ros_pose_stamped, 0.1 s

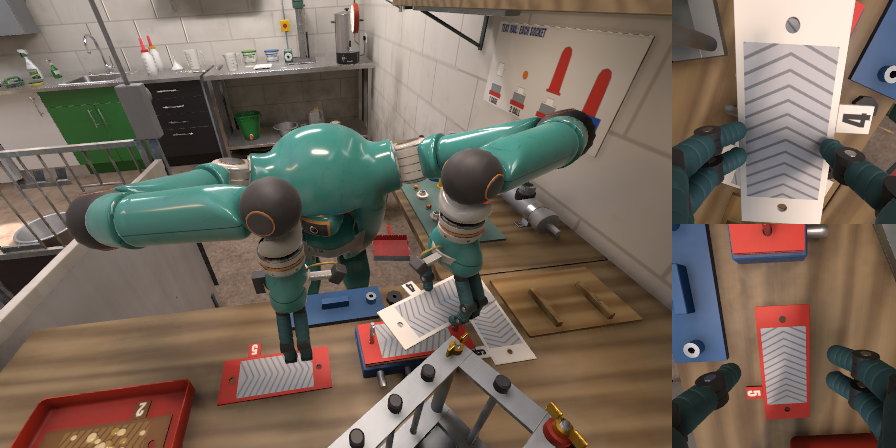R 496 -89 126, 2 1 -100, 100 0 2, 68, tips 0 -43 145, 12 42 147, -12 42 147. L 479 162 127, 1 1 -100, -94 -33 -1, 58, tips 0 37 145, 12 -38 147, -12 -38 147. Base. Camera 797 -46 552, -80 8 -60, 13 99 -5
right_pose: {position: {x: 0.4965, y: -0.0886, z: 0.1255}, orientation: {x: 0.708, y: 0.706, z: 0.011, w: 0.002}}
right_gripper: {position: 0.0683}
right_thumb: {thumb_x: 0.0000, thumb_y: -0.0434, thumb_z: 0.1453}
right_index: {index_x: 0.0115, index_y: 0.0422, index_z: 0.1467}
right_middle: {middle_x: -0.0115, middle_y: 0.0419, middle_z: 0.1467}
left_pose: {position: {x: 0.4788, y: 0.1622, z: 0.1271}, orientation: {x: -0.817, y: 0.577, z: -0.001, w: 0.004}}
left_gripper: {position: 0.0581}
left_thumb: {thumb_x: 0.0000, thumb_y: 0.0373, thumb_z: 0.1452}
left_index: {index_x: 0.0115, index_y: -0.0379, index_z: 0.1467}
left_middle: {middle_x: -0.0115, middle_y: -0.0379, middle_z: 0.1467}
base: {forward: 0.0000, left: 0.0000, turn_left: 0.000}

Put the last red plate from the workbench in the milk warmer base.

right_pose: {position: {x: 0.4977, y: -0.1226, z: 0.1035}, orientation: {x: 0.708, y: 0.706, z: 0.008, w: 0.002}}
right_gripper: {position: 0.0688}
right_thumb: {thumb_x: 0.0000, thumb_y: -0.0437, thumb_z: 0.1453}
right_index: {index_x: 0.0115, index_y: 0.0426, index_z: 0.1468}
right_middle: {middle_x: -0.0115, middle_y: 0.0431, middle_z: 0.1467}
left_pose: {position: {x: 0.4870, y: 0.1327, z: 0.1221}, orientation: {x: -0.728, y: 0.685, z: -0.002, w: 0.004}}
left_gripper: {position: 0.0435}
left_thumb: {thumb_x: 0.0000, thumb_y: 0.0047, thumb_z: 0.1343}
left_index: {index_x: 0.0115, index_y: -0.0118, index_z: 0.1406}
left_middle: {middle_x: -0.0115, middle_y: -0.0117, middle_z: 0.1406}
